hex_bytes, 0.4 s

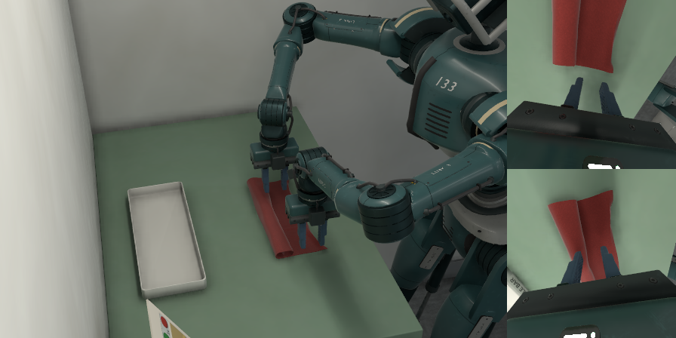R 24 1047 1462, 1 100 1, 98 -1 21, 34. L 101 1048 1249, 0 100 0, 98 0 20, 32. Base. Camera 1099, -2 56 83, 100 3 0

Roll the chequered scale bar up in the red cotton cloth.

A51A32859800800800B18A9D8CE859800800800B53800800800
